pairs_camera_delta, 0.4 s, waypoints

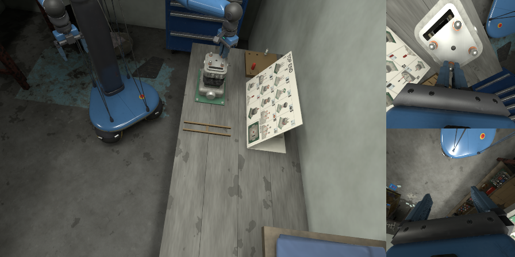R -558 -358 1157, -2 58 82, 78 -50 37, 94. L 150 -368 1205, -8 51 85, -59 -71 37, 13. Base. Camera 1046, 8 -51 -86

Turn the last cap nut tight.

R: position x=+0 y=+0 z=+0 | L: position x=+0 y=+0 z=+0 rotation rx=-3.9 ry=+27.8 rz=+46.0 grip=-13 | base forward=+0 left=+0 turn_left=+0.0
